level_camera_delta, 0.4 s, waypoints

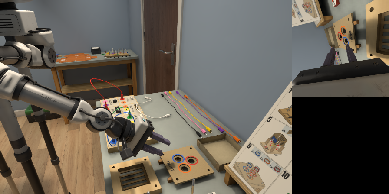R 43 399 464, 82 56 12, -54 83 -16, 34. Base. Camera 1285, -1 43 90, 100 3 0

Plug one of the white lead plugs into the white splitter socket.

R593419588492474483500
